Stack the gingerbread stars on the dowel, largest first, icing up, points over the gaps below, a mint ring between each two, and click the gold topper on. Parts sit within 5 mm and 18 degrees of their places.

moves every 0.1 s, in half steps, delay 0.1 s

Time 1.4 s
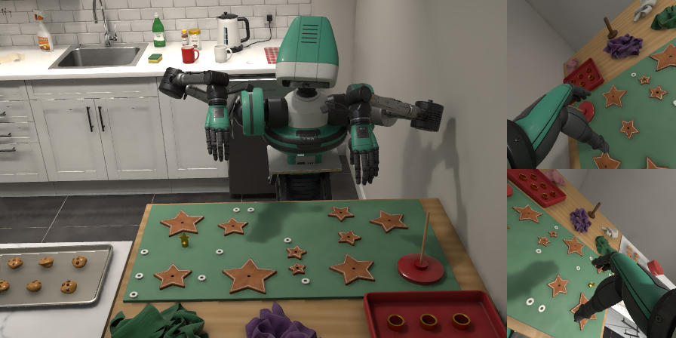C528 R470690652500600500504500400096t515488623i521606624m504606625r487607622l472604602e422667742 L569695618500600500497500600096t515512623i521394624m504394625r487393622l472396602e638681680

hold
L500498500498500502500
L495488497491498508500
L489474492480496515500e514494510
L480454489470496527500e523492518
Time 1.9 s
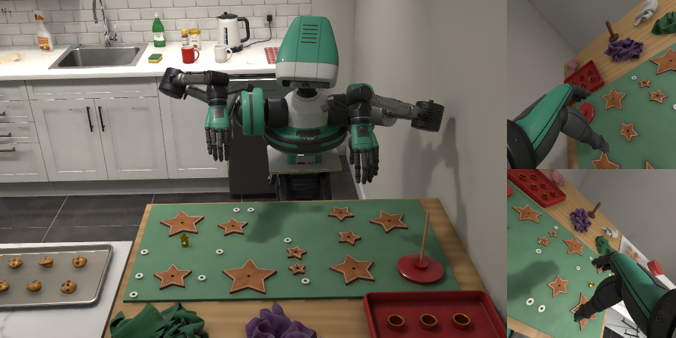C528 R470690652500600500504500400096t515488623i521606624m504606625r487607622l472604602e422667742 L568694618496600496496504600096t515512623i521394624m504394625r487393622l472396602e639681681

R500498502 L472434492460498539500e535488531
L466416502453502550500e543486540
L459402519452510556500e548492545
L454394542453518562500e549494551
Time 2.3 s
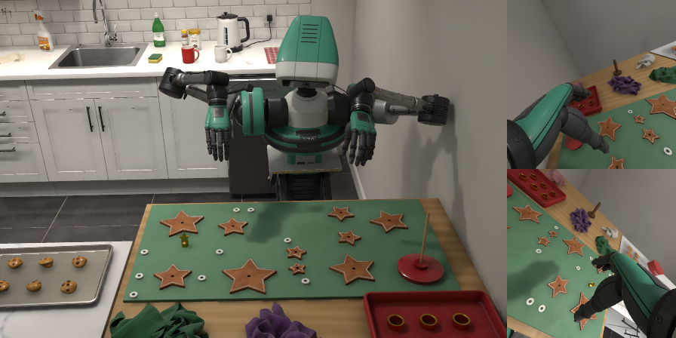C528 R470690652500600500504500400096t515488623i521606624m504606625r487607622l472604602e422667742 L561679616467589468490531595096t515512623i521394624m504394625r487393622l472396602e645678686

L502500500500500500500
L502498502
hold
hold
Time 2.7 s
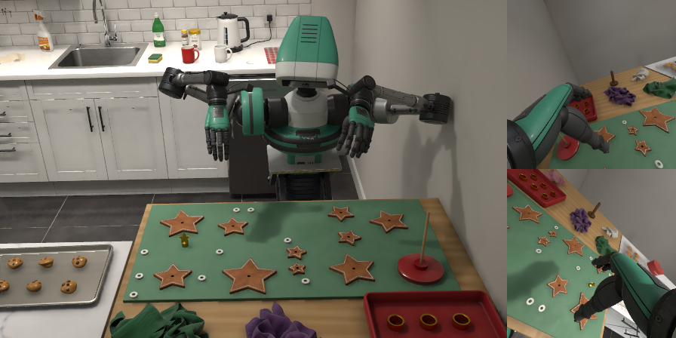C528 R470690652500600500504500400096t515488623i521606624m504606625r487607622l472604602e422667742 L559676616462586465491534594096t515512623i521394624m504394625r488393622l472396602e647678688

hold
L502498500
L496484501498500500500
L490466500494500499500
L477436496486500500500
L466410493482500499500e466462487
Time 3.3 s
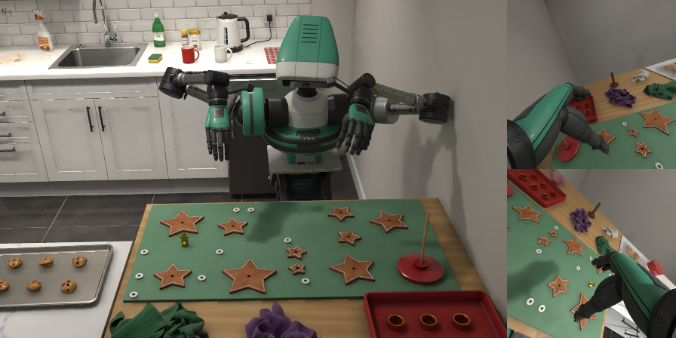C528 R471690652500600500504500400096t515488623i521606624m504606625r487607622l472604602e422667742 L558673616462585463490536593096t515512623i521394624m504394625r488393622l472396602e646677688

L463396494480500499500e458452489
L465400496480500499500e458456491
L473424496484500501500e466468493
L483452497488500500500
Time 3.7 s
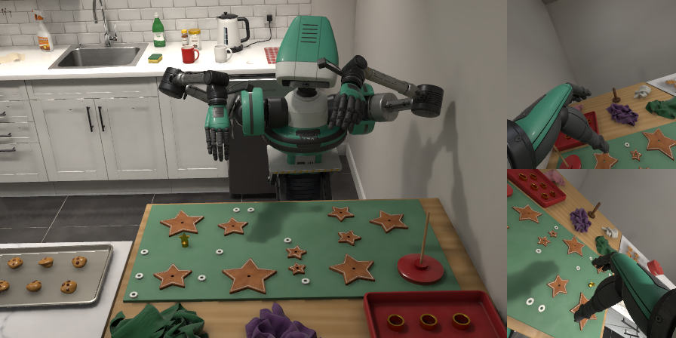C528 R470690652500600500504500400096t515488623i521606624m504606625r487607622l472604602e422667742 L551653614463580452491548587096t515512623i521394624m504394625r488393622l472396602e637668685

L493476497
hold
hold
L500500502
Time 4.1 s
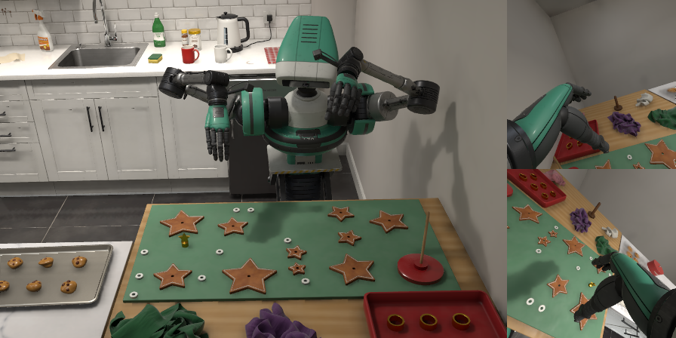C528 R470690652500600500504500400096t515488623i521606624m504606625r487607622l472604602e422667742 L548646613463577448491552585096t515512623i521394624m504394625r488393622l472396602e634665685

hold
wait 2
L500500500e491524481
Le477550461
L498502498e464564451
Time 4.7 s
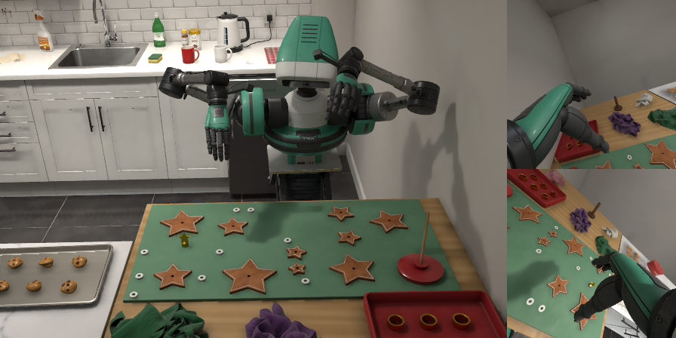C528 R470690652500600500504500400096t515488623i521606624m504606625r487607622l472604602e422667742 L548646614463577448491553585096t515512623i521394624m504394625r488393622l472396602e634667683

Le460562454
Le453564459
Le445564462
Le438558468
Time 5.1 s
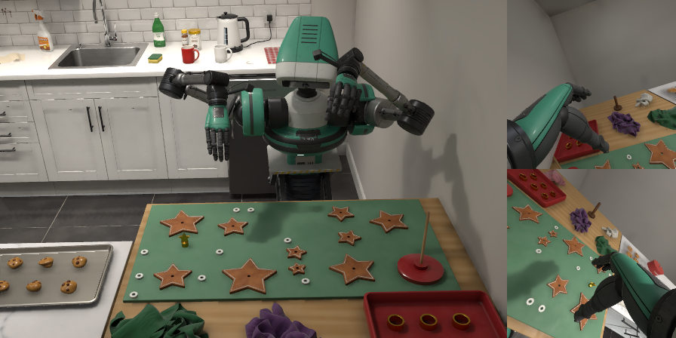C528 R470690652500600500504500400096t515488623i521606624m504606625r487607622l472604602e422667742 L548646613462577448491552585096t515512623i521394624m504394625r488393622l472396602e626680674

Le433556472
L498500502e425554478
L498502500500500498500e420550483
L498498500e415542490
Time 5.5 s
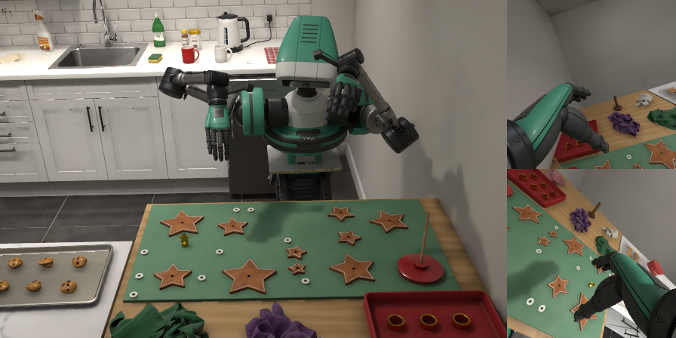C528 R470690652500600500504500400096t515488623i521606624m504606625r487607622l472604602e422667742 L549646614462577448491552585096t515512623i521394624m504394625r488393622l472396602e612693668

Le414538496
Le443524501
L498500502
hold
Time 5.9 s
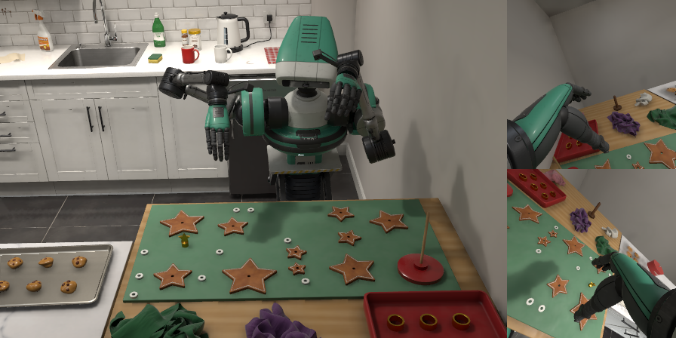C528 R470690652500600500504500400096t515488623i521606624m504606625r487607622l472604602e422667742 L548646613462577449491552585096t515512623i521394624m504394625r488393622l472396602e596701667

hold
hold
hold
B498500506
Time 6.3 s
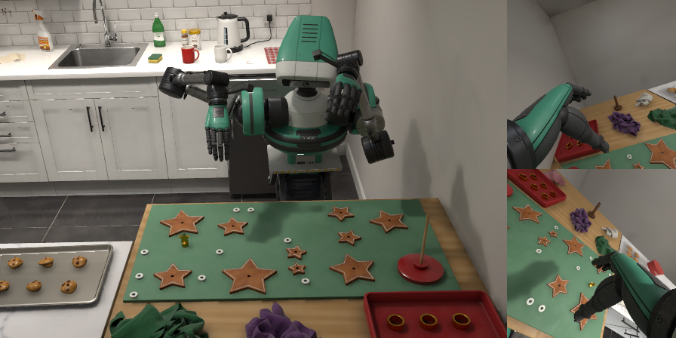C528 R470690652500600500504500400096t515488623i521606624m504606625r487607622l472604602e422667742 L549646613463577448491552585096t515512623i521394624m504394625r488393622l472396602e596701667

B496500518
B493499531
B491499542
B488498552
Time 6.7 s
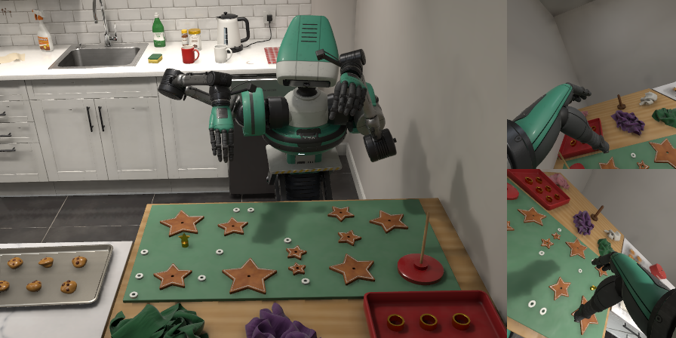C528 R475690650500600501508501400096t515488623i521606624m504606625r487607622l472604602e422667738 L555646615465577447487552584096t515512623i521394624m504394625r488393622l472396602e599701671

B487498561
B485498569
B484498574
B483497578
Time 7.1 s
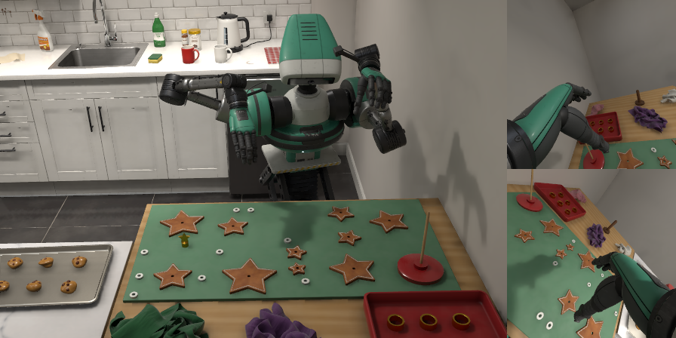C528 R492690645500600500525500403096t515488623i521606624m504606625r487607622l472604602e425667722 L577646625475577441473553581096t515512623i521394624m504394625r488393622l472396602e611701687

L500498502 B482497580
B482497579
B483498577
B485498573
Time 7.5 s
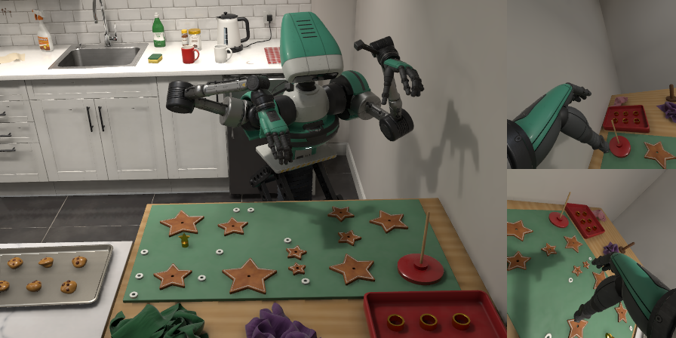C528 R516690643500600500547501412096t515488623i521606624m504606625r487607622l472604602e433667703 L603646643489577437455552572096t515512623i521394624m504394625r488393622l472396602e622701712

B486498567
B487498558
B489498549
B491499538
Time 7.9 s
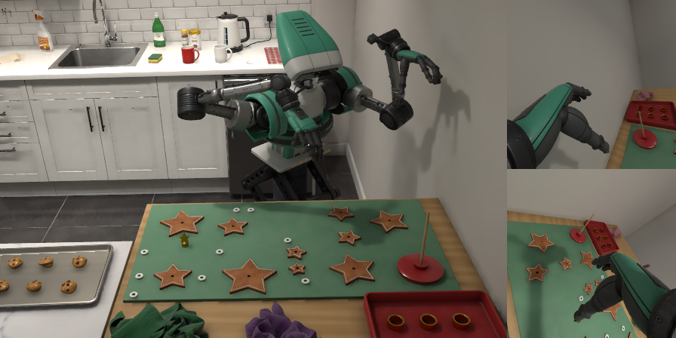C528 R537690646499600500564501423096t515488623i521606624m504606625r487607622l472604602e443667688 L622646663502577436441552562096t515512623i521394624m504394625r488393622l472396602e627701734

B494499527
B497500514
hold
hold
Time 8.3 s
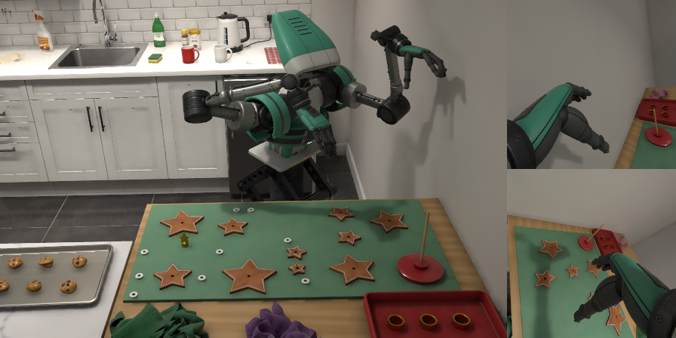C528 R545690649499600500570500429096t515488623i521606624m504606625r487607622l472604602e448667683 L628646673507577436436553556096t515512623i521394624m504394625r488393622l472396602e627700744

hold
hold
hold
R500504500e502510494 L500506500
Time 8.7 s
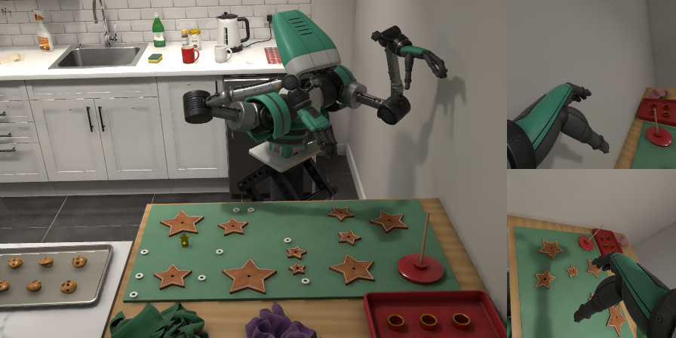C528 R545690649499600500570501429096t515488623i521606624m504606625r487607622l472604602e448667683 L628646673507577437436552556096t515512623i521394624m504394625r488393622l472396602e627700744

R501520498e505534482 L504520498e497524491
R504538498502500501500e507560474 L506540494502500501500e495544482
R505552496e510578470 L504554493e497556479
R502556497e510584470 L503556495e499560480
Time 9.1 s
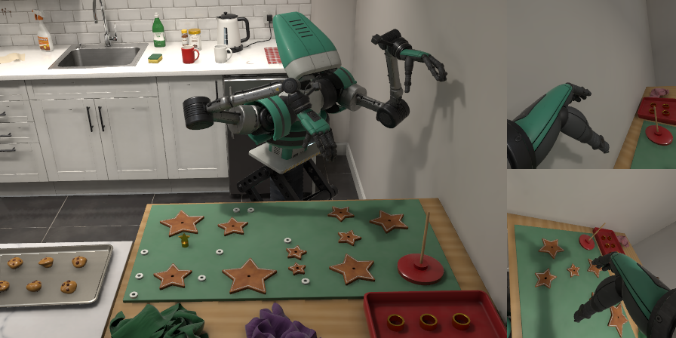C528 R545694649499600500570501429096t515488623i521606624m504606625r487607622l472604602e449673680 L629651673507577437436552557096t515512623i521394624m504394625r488393622l472396602e627705743

R500544500e508574477 L500544500e500550481
R498538503e511568479 L498538503e500544481
R498536503e511570479 L495534504e500542478
R498532503e513566480 L495528504e498536477
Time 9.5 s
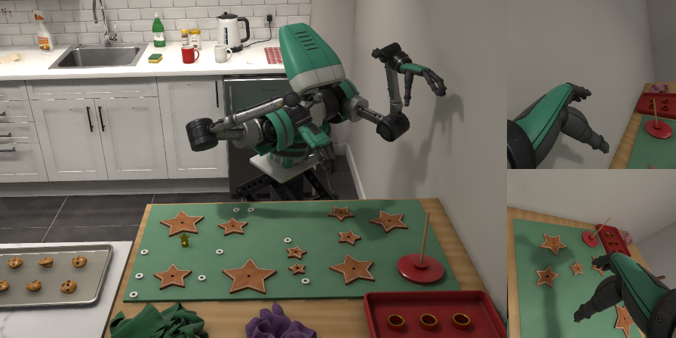C528 R545705648499600501570501428096t515488623i521606624m504606625r487607622l472604602e451690674 L629662672507577437436552557096t515512623i521394624m504394625r488393622l472396602e627717739

R496518502e510548488 L495516504e497522479
R496502502498500499500 L496500507498500499500e496506488
hold
L497494505
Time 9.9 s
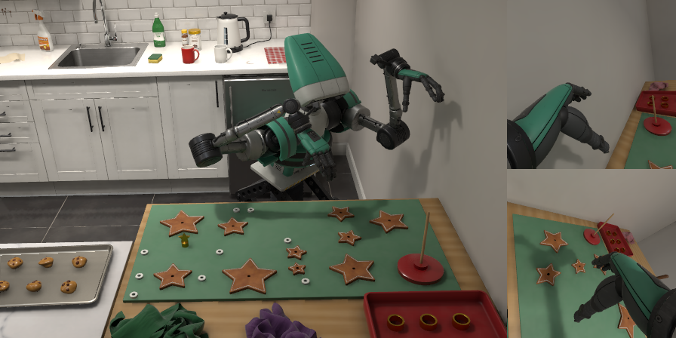C528 R545709648499600500570501428096t515488623i521606624m504606625r487607622l472604602e453701671 L629666672507577437436552557096t515512623i521394624m504394625r488393622l472396602e626722734

R501502503
hold
E493497
E471487
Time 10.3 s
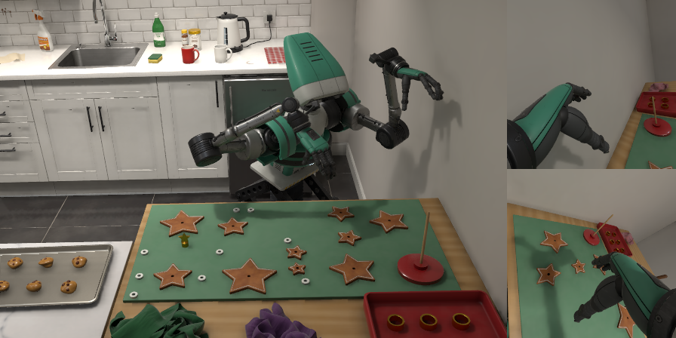C528 R545709649500600500570500428096t515488623i521606624m504606625r487607622l472604602e452700671 L628665673507577437436553556096t515512623i521394624m504394625r488393622l472396602e626722735

E438473
E406458
E385449
E383448
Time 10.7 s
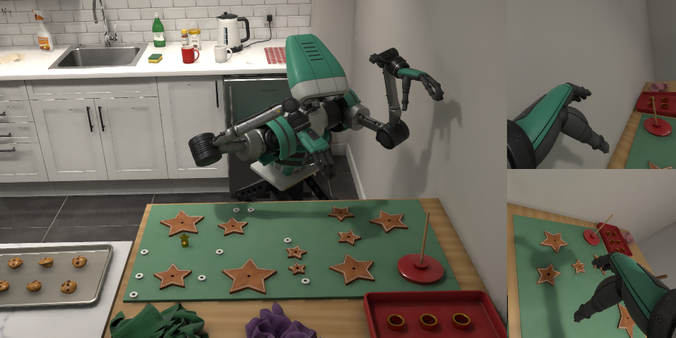C528 R545709649500600500570500428096t515488623i521606624m504606625r487607622l472604602e453700671 L628665673507577437436553556096t515512623i521394624m504394625r488393622l472396602e626722735

E399456
E433470
hold
hold
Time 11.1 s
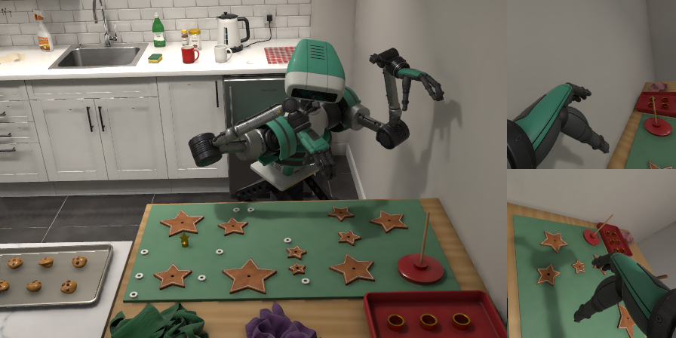C528 R545709649500600500570500428096t515488623i521606624m504606625r487607622l472604602e453700671 L628665673507577437436553556096t515512623i521394624m504394625r488393622l472396602e626722735

hold
hold
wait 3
Ri499500500m500496500
Ri497500500m500476497r500484501l500495502
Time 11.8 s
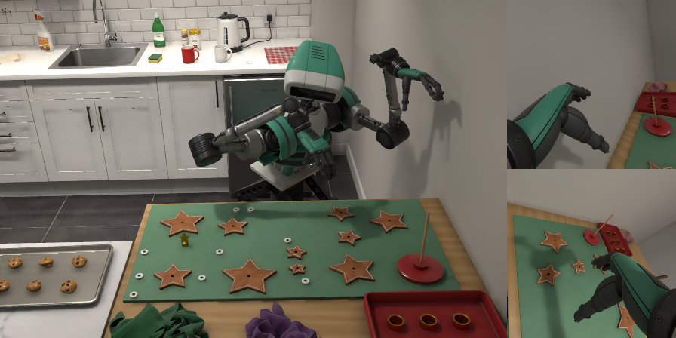C528 R545709649500600500570500428096t515488623i521606624m504606625r487607622l472604602e453700671 L628665673507577437436553556096t515512623i521394624m504394625r488393622l472396602e626722735

Ri496500500m501450480r500456492l502471507
Ri495500500m502446456r502439465l506443491
Rm502467457r503454448l507443463
Rm501489475l504469455
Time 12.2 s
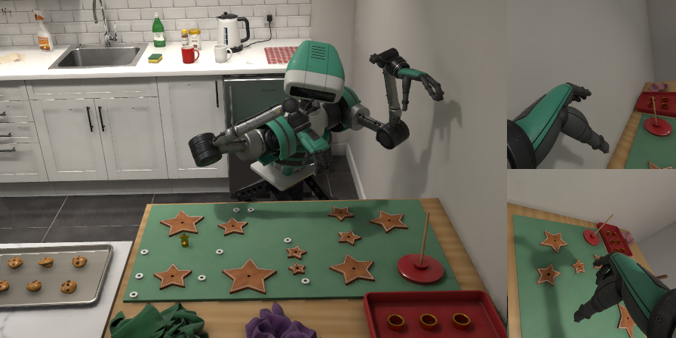C528 R545709649500600500570500428074t515488623i516605624m505548593r489549599l476556602e453700671 L628665673507577437436553556096t515512623i521394624m504394625r488393622l472396602e626722735

Rl501493468
Rm500499495l500500490
Rr500501496l501500496
Rr500501496
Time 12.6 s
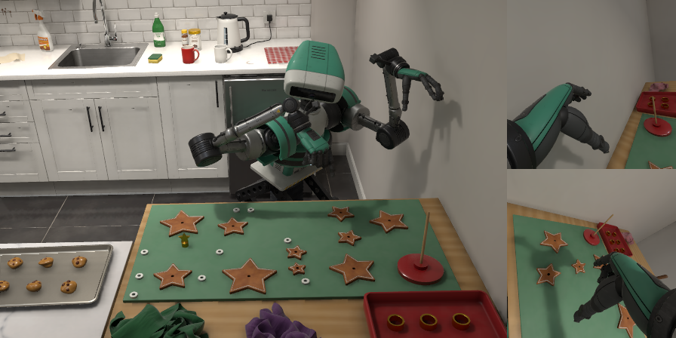C528 R545709649500600500570500428072t515488623i515605624m506544576r490539570l479538562e453700671 L628665673507577437436553556096t515512623i521394624m504394625r488393622l472396602e626722735

hold
Rt500502501i500498501
R496490496500504500500t500501500i500499500
R489478489500510498500
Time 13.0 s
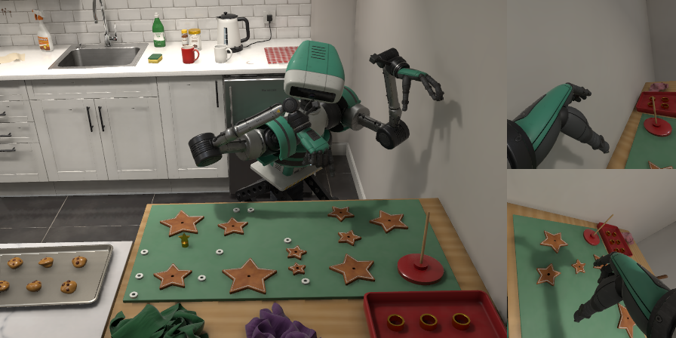C528 R545709649500600500570500428071t515488623i515605624m506544574r490540566l479539560e453700671 L628665673507577437436553556096t515512623i521394624m504394625r488393622l472396602e626722735

R473460473499520494500i500501500
R454444453499532490500
R438444433499542488500
R424456420499546488500
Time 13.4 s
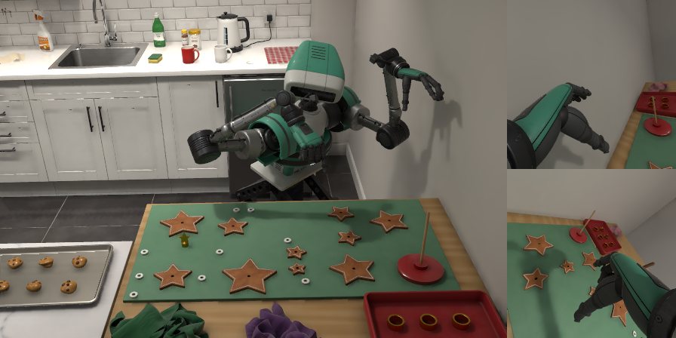C528 R538699641505600499556496417071t515489623i515604624m506544574r490540566l479539560e452699673 L628665673507577437436553556096t515512623i521394624m504394625r488393622l472396602e626722735

R417474411499546488500e495532494
R417490407499546488500e482518516
R415498407497546490500e476498533
R411500410497546490500e478490535
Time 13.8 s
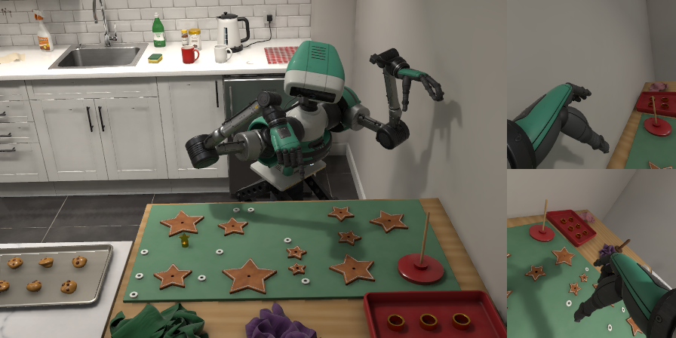C528 R522695622514599496525492403071t515489623i515605624m506544574r490540566l479539560e450703674 L628665673507577437436552556096t515512623i521394624m504394625r488393622l472396602e626722735

R413502409497544490500
R415504407497544488500
R419516413497548488500
R427536422497550488500
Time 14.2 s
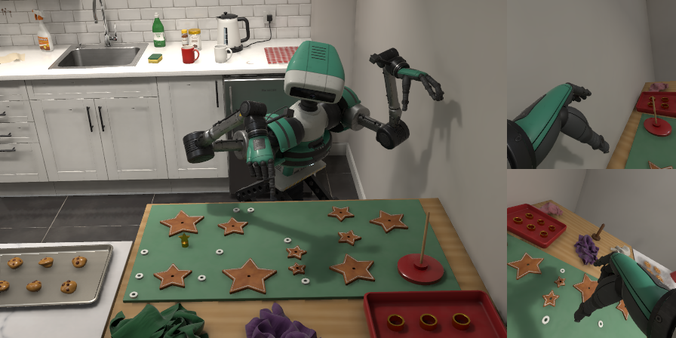C528 R504695603520597490492491401071t515489623i515605624m506544574r490540566l479539560e446702679 L628665673507577437436552556096t515512623i521394624m504394625r488393622l472396602e626722735

R443564440497550488500
R459590460497550488500
R475610479497548488500
R489620489497546488500
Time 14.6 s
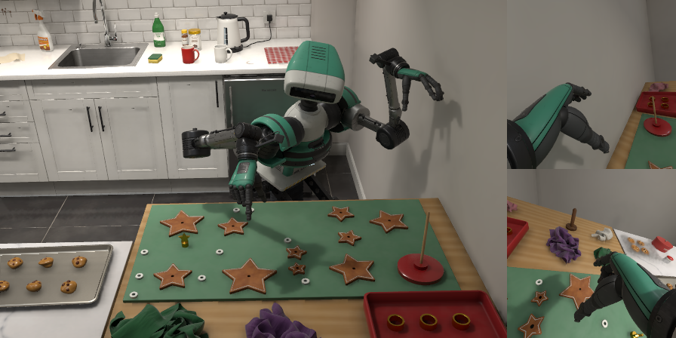C528 R494710591524595480457492410071t515489623i515605624m506544574r490540566l479539560e444701683 L628665673507577437436553556096t515512623i521394624m504394625r488393622l472396602e626722735

R491624493497546488500
R487622489497546488500
R477612478499544488500
R468598467499542488500
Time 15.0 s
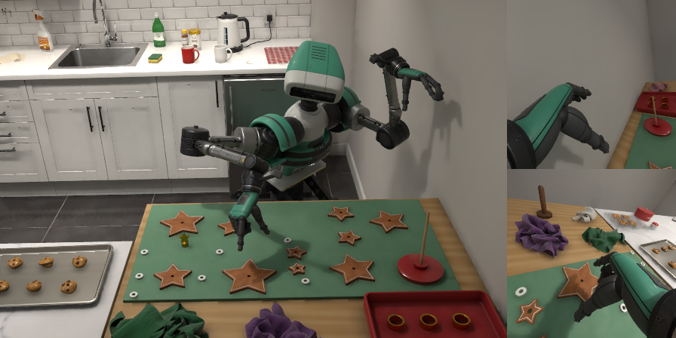C528 R491736588523593470429495429071t515489623i515605624m506544574r490540566l479539560e442700687 L628665673507577437436552556096t515512623i521394624m504394625r488393622l472396602e626722735

R468572465499532490500
R475544473499522494500
R486520485500512498500
hold
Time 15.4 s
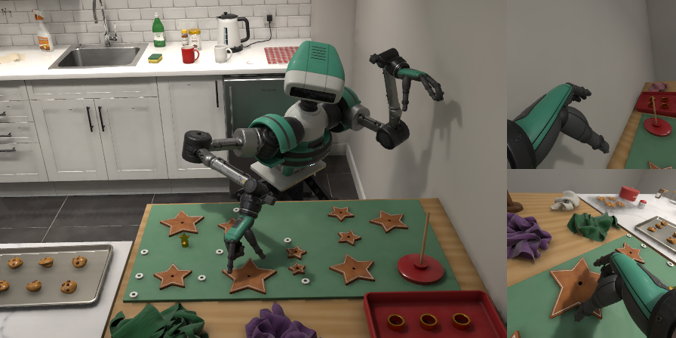C528 R485750581522591465416500446071t515489623i515605624m506544574r490540566l479539560e444702681 L628665673507577437436553556096t515512623i521394624m504394625r488393622l472396602e626722734

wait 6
R500498500
hold
R500498500
hold
hold
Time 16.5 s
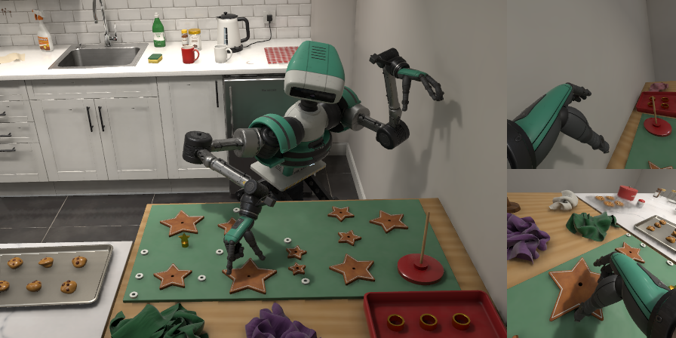C528 R485750581522591465416500446071t515489623i515605624m506544574r490540566l479539560e445703681 L628665673507577437436553556096t515512623i521394624m504394625r488393622l472396602e626722735

R498510498
R493520495
R493532495500498500500
R495536494
R496530496
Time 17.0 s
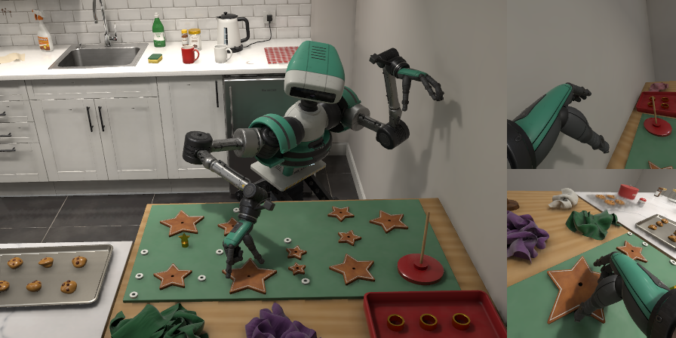C528 R484754580522591465416500446071t515489623i515605624m506544574r490540566l479539560e445703680 L628665673507577437436553556096t515512623i521394624m504394625r488393622l472396602e626722735

R498520500
R500510502
R500508500500500500500
hold
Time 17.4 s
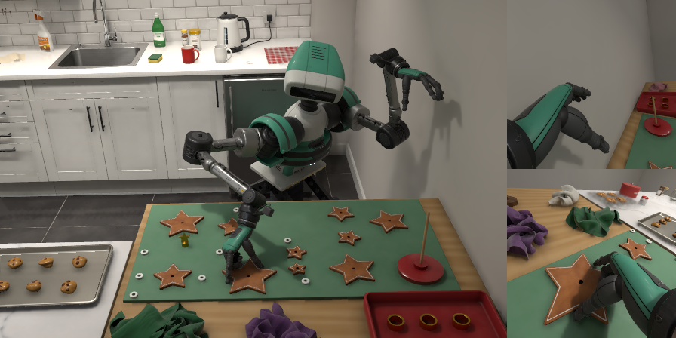C528 R484757580523591465416500446072t517488623i516605624m506544574r490540566l479539560e445703680 L628665673507577436436553556096t515512623i521394624m504394625r488393622l472396602e626722735

Rt498501500
Ri499499500
Rt497501500
Rt497502500
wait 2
Rt497499499
Rt497502500i499495502
R500506500t498509501i499487502
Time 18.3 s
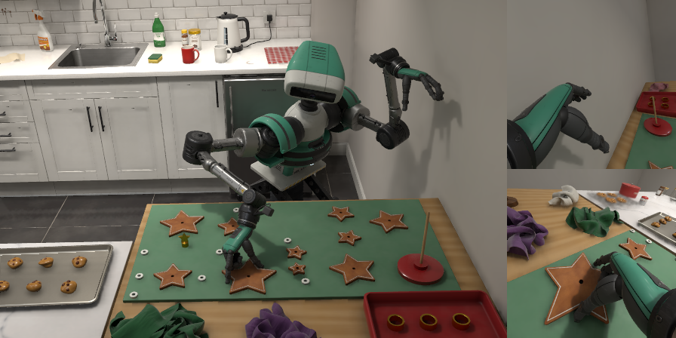C528 R484757580522591464416499446072t516488622i516605624m506544574r490540566l479539560e445703680 L628665673507577437436553556096t515512623i521394624m504394625r488393622l472396602e626722735

R502504500t499515502i499483498
R502502500
Rt500506502i499487497
Rt499506502i500490504m500500499r500500499l500501499
